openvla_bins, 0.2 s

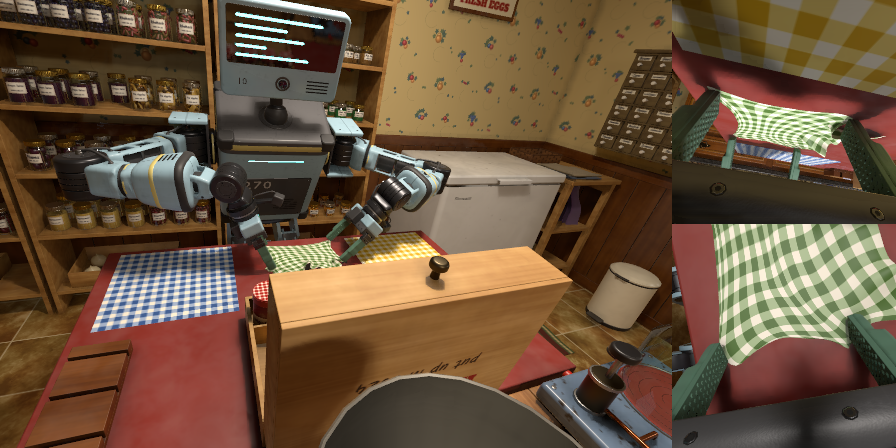R -177 72 819, 27 78 56, 37 46 -81, 100. L 5 61 885, -73 68 8, 34 46 -82, 100. Base. Camera 468, 11 -89 -45

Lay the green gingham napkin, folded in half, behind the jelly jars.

125 129 127 129 125 128 236 128 128 128 128 128 128 235 128 128 128
